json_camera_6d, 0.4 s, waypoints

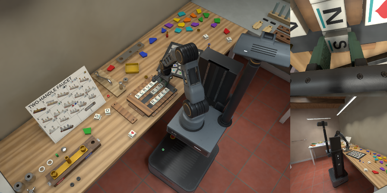R 139 -106 1764, 1 57 82, -74 -55 39, 33. Base. Camera 1419, -1 -57 -82
{"arm": {"position": [0.139, -0.106, 1.764], "rotation": [-0.677, 0.608, -0.414, -0.736, -0.553, 0.391], "gripper": 0.033}, "base": [0.000, 0.000, 0.000]}

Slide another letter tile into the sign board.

{"arm": {"position": [0.122, -0.090, 1.754], "rotation": [-0.675, 0.609, -0.416, -0.738, -0.553, 0.387], "gripper": 0.022}, "base": [0.000, 0.000, 0.000]}
